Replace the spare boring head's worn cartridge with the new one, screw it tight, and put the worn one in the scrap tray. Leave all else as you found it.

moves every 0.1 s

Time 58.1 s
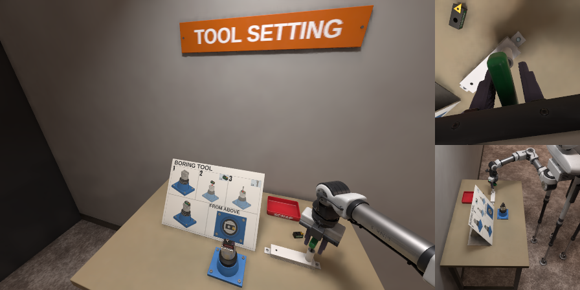C525 R578641343500600500569500428032e588572253

R499462500500500500490
R498459500
R495463500500499501500
R485475500499495501500
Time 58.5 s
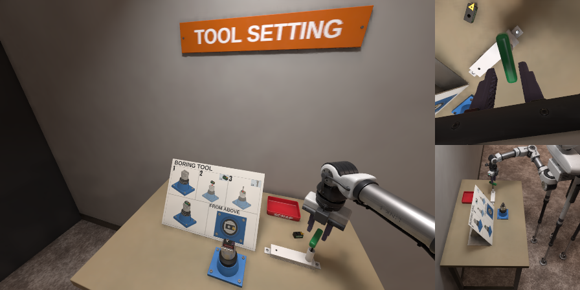C525 R577625343500600500570501429027e586564252

R473487499499492500500
R459495499500488500500
R450499499500485500500
R445500499500484500500e498500513
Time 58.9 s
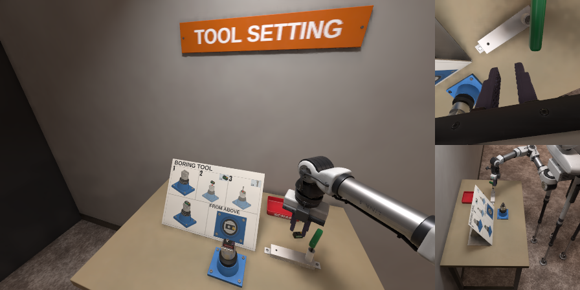C525 R558622342500600500583500444022e584561255

R443501498500483500500
R442501498500483501500
R442500498500483501500
R442500498500483500500
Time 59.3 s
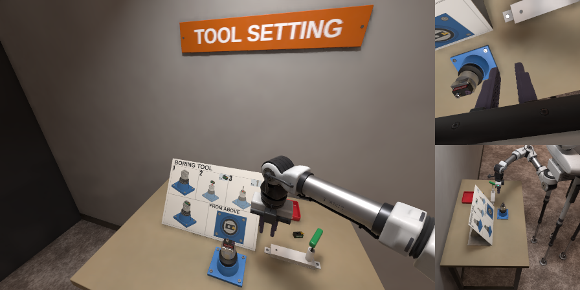C525 R533622341500600500594500467022e583560263

R442500498500483500500
R445500498499484501500
R450500498499486501500
R461501499500489500500e492510530
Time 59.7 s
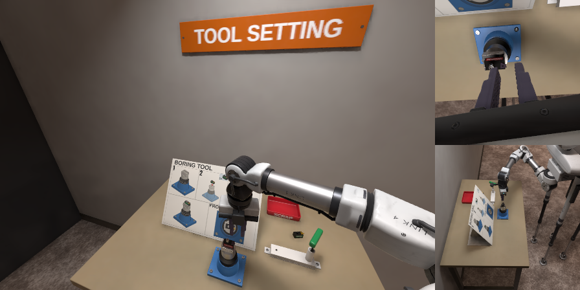C525 R510622339500600499599500489022e577558277

R473503499500492500500e497519524
R487507500500496501500e500517513
R496509500
R499507500
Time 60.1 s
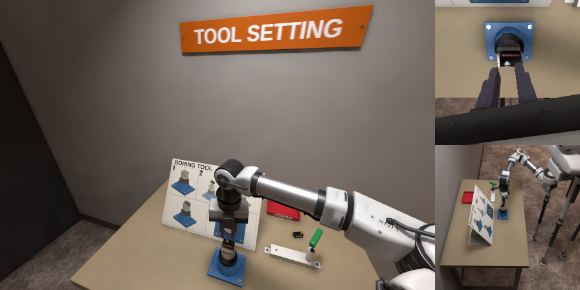C525 R505625339500600500600500494022e577565283

R499505500
R500504500
hold
hold
R500500500
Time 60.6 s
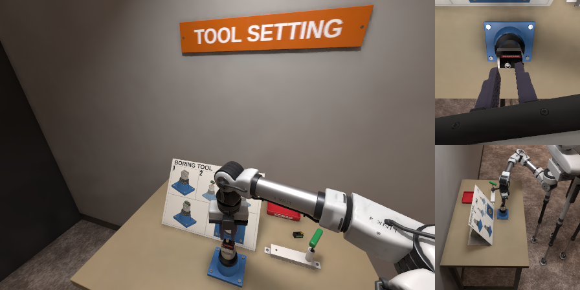C525 R505627339500600500600500494022e577565284

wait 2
R501502501
R501504501
R500508501
R500510500
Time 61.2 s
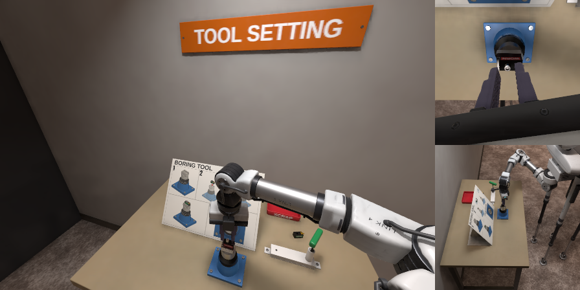C525 R505628339500600500600500494022e577566284

R500508500
R500505500
R500503500
hold
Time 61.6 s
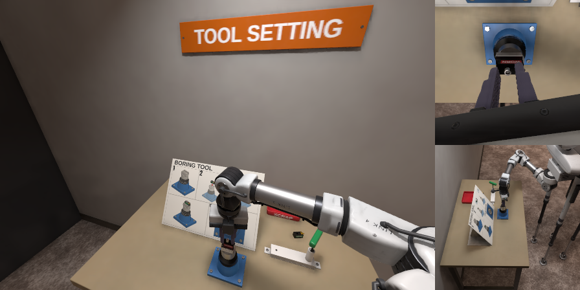C525 R505631339500600500600500494022e577567284

hold
R500500500500499500478
hold
hold
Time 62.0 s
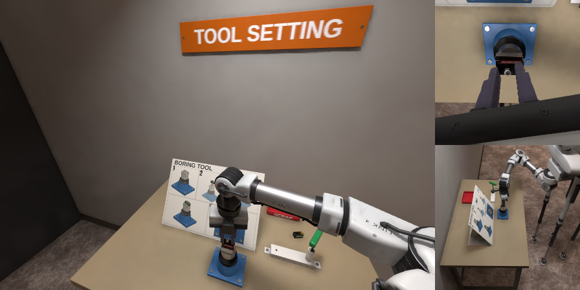C525 R505631339500600500600500495021e577567284

hold
hold
hold
hold
hold
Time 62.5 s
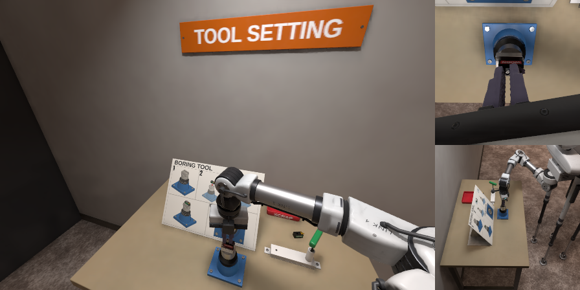C525 R505631339500600500600500495009e577567284

R500500500500494500500
R500500500500486500500
R500500500500474500500
R500500500500462500500
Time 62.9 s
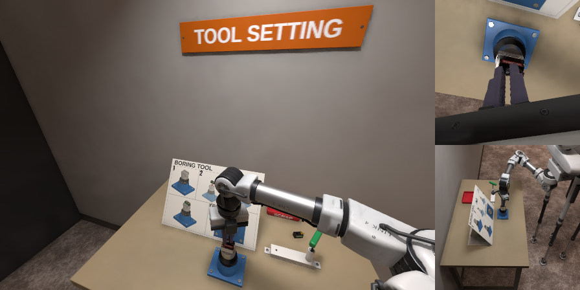C525 R505631339500600500597500524009e577569285

R500500500500453500500
R500500500500449500500
R500500500500447499500
R500500500500446499500
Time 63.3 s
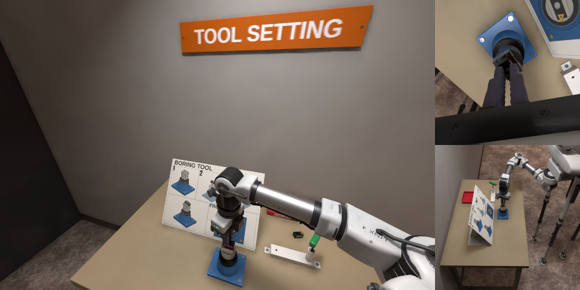C525 R505631339500600500553500585009e578574286

R500500500500446500500
R500500500500447500500e502516502
R500500500500450500500
R500500500500456500500
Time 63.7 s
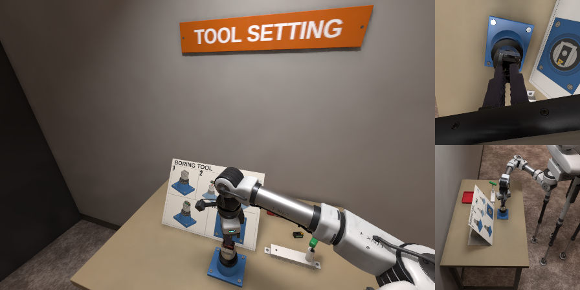C525 R505631339500600500479500598009e578580287

R500499500500469500500
R500499500500481500500
R500495500500490500500
R500489500
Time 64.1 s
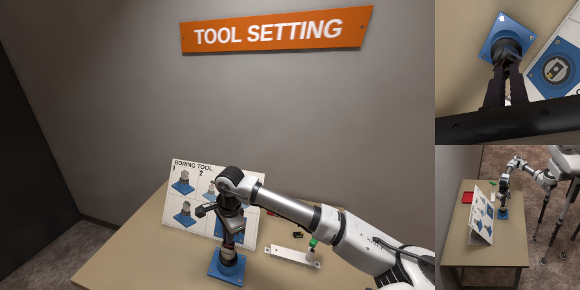C525 R505629339500600500454500589009e579581287

R501482500
R503480500500502500500
R511487502499505500500
R521495505499507500500
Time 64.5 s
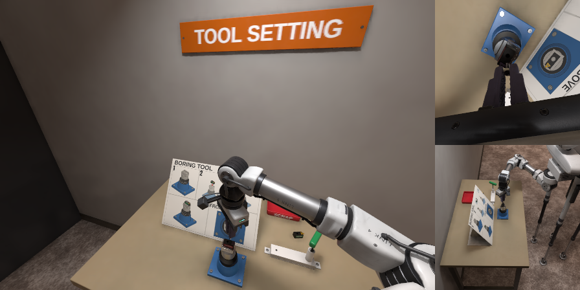C525 R509623340500600500459500591009e579578286

R534499508500511500500
R545502510500515500500
R552507512500518499500
R554514513500518499500
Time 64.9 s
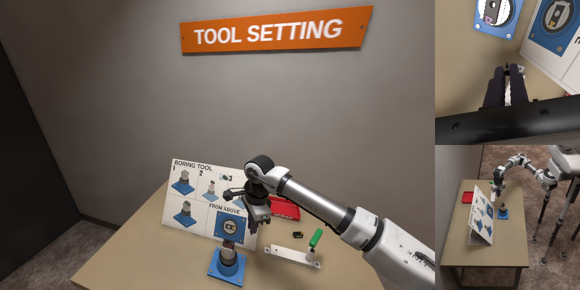C525 R528625345500600499481501598009e583579277

R553524513501518499500
R551532511501517500500
R542537509500514500500
R531538507500511499500
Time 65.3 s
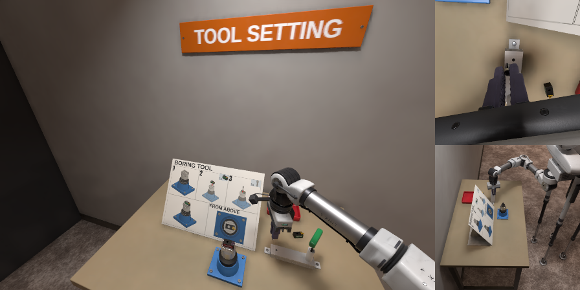C525 R548639350500600499504501600009e586586269

R518533504500506499500
R508526502501503500500
R503517501e500512499
R501509500e501508501
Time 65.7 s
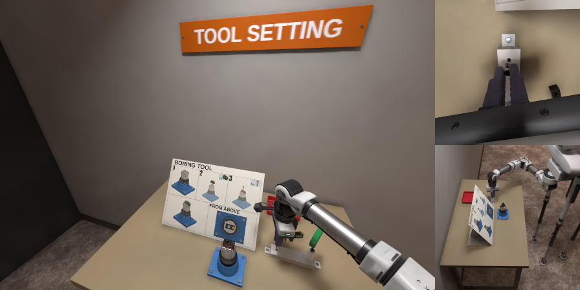C525 R551649351500600500508500600009e587591268

R500504500
R500502500
hold
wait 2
R500501501
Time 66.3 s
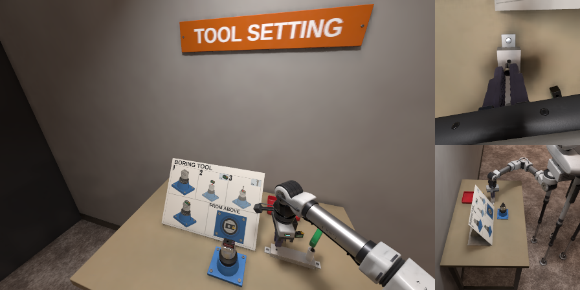C525 R551649351500600500508500600009e587592267

R501503501
R502506501
R502508501
R501511501
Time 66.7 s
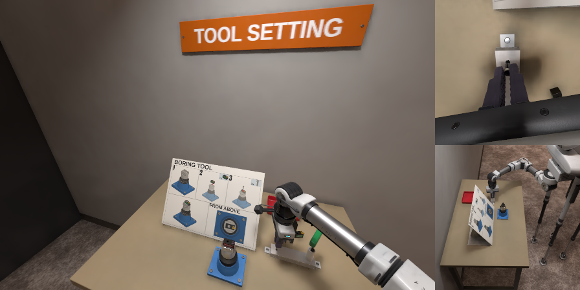C525 R552651351500600500508500600009e587593268

R500512500
R499511500
R500509500
R500507500
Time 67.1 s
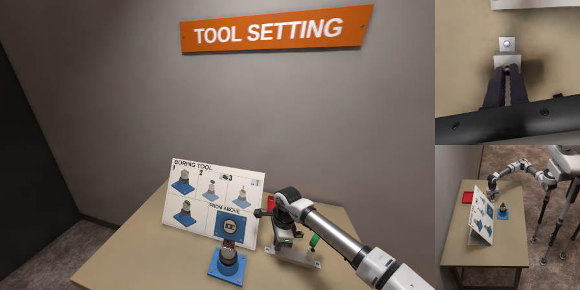C525 R552656352500600500508500600009e587595268

R500504500
R500502500
hold
hold
R500501500500500500513
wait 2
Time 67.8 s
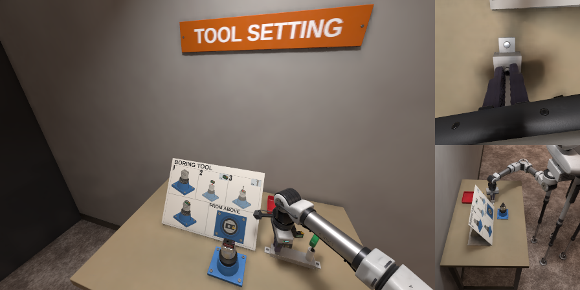C525 R552657352500600500508500600009e587596268

hold
hold
hold
R500496500
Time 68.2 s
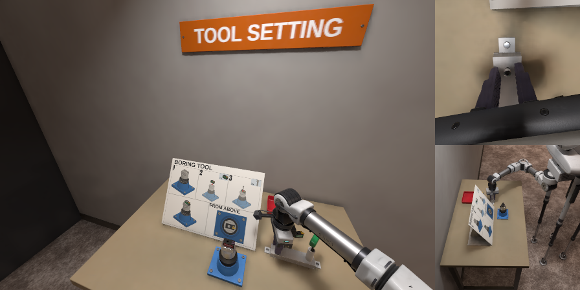C525 R552657351500600500508500600022e587596268

R500490500
R497480499500500500512
R492469498500501500500
R482460496499502500500
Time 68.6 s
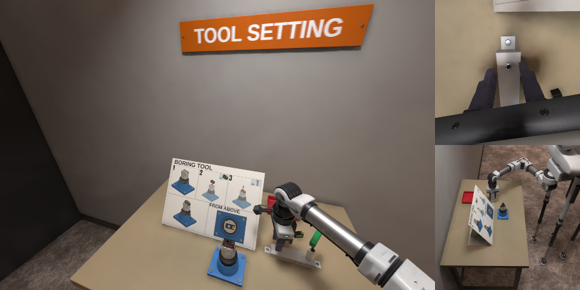C525 R551649351500600500509500600034e587592268

R471455493500504500500
R460455490500505500500e496480511
R452458487500506500500
R448467486500507500500
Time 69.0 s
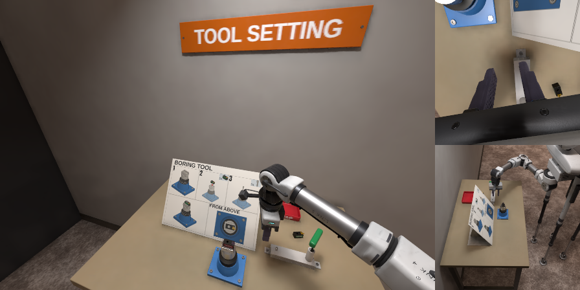C525 R535630347500600501516499599034e585583272

R446479486499507500500
R449489487499507501500
R454495488500506501500
R464500490500505501500
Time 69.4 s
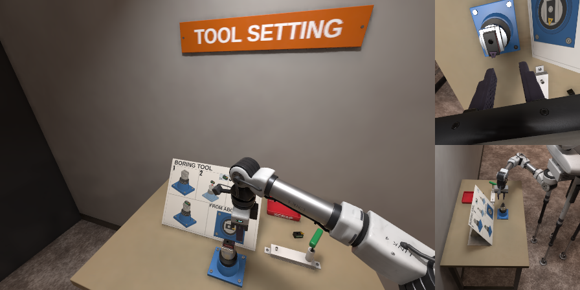C525 R513624340501600500526500597034e581576281

R475503494500503501500
R486506497500502500500
R494508499
R499508500
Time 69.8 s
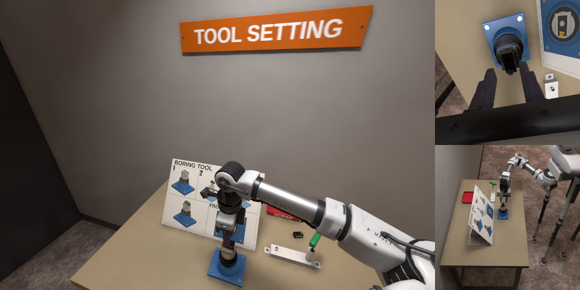C525 R506626338501600500529500596034e578576285

R500506500
R500504500
hold
R500501500
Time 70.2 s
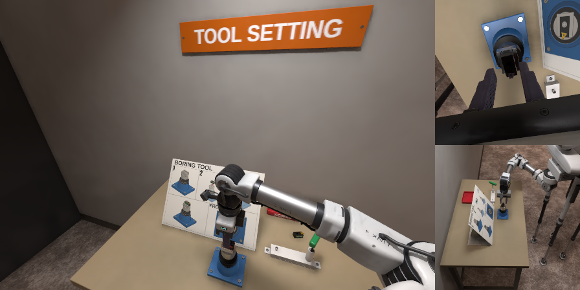C525 R506628338500600500529500596034e579577286

R500501500
hold
hold
hold
R501501501
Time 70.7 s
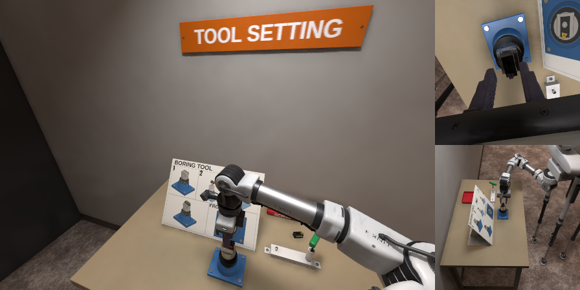C525 R506628338500600500529500596034e579577286

R501503501
R501507501500499500500
R501509501
R501510501
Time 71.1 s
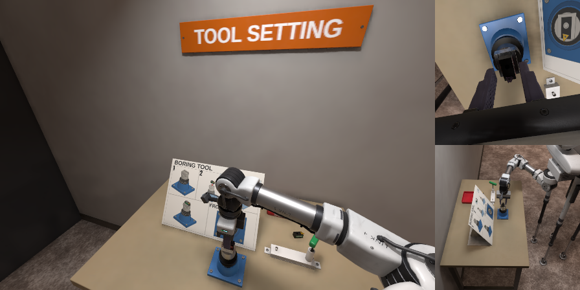C525 R506632339500600500528500596034e579578286

R500511500
R500508500
R500504500
R500502500
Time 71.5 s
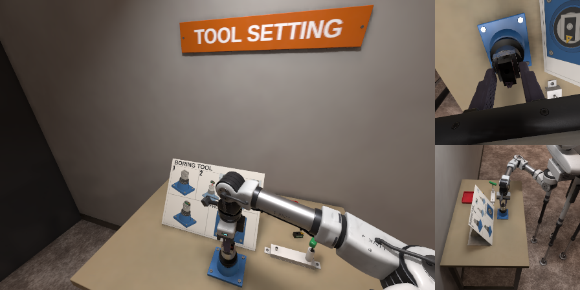C525 R506635339500600500528500596034e579580286

hold
hold
R500500500500500500466
hold
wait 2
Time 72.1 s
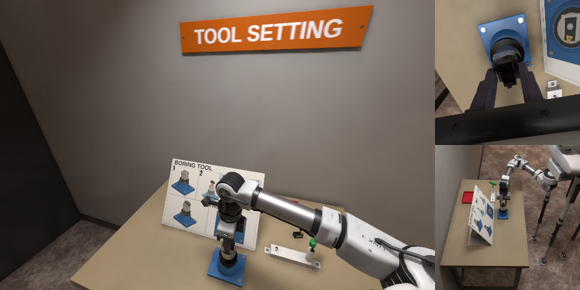C525 R506635339500600500528500596024e579580286

hold
hold
hold
hold
R500495500
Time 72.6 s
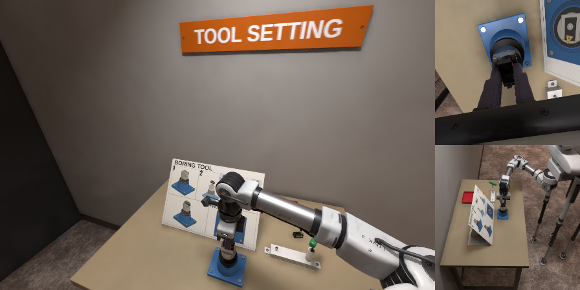C525 R506635339500600500528500596018e579580286

R501491500
R504489501500502501500
R509489503500505501500
R520493505500510501500
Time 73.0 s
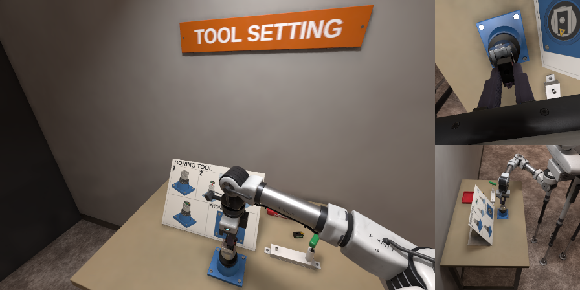C525 R509630340499600500533500594018e580578284

R532497508500515502500
R544500510501520502500
R552500511502524502500
R555500513503525502500
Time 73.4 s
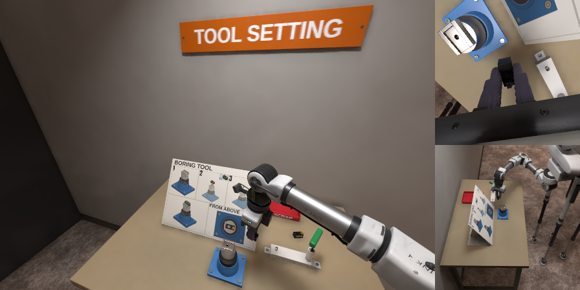C525 R529630345496600503561500579018e584579273

R555500515503526502500
R551500518503526502500e505507484
R547499522503526502500
R542500528503526501500
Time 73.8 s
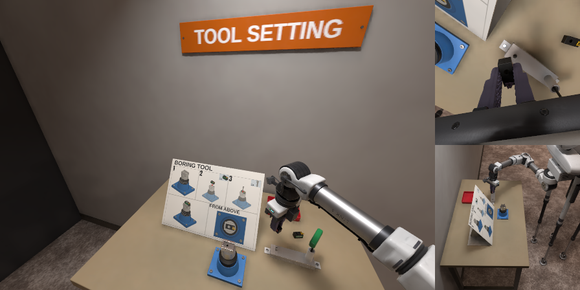C525 R550630354495600508587500549018e587582265

R537500533503526501500
R532499538504526501500
R529499542504526500500
R524501547504526500500
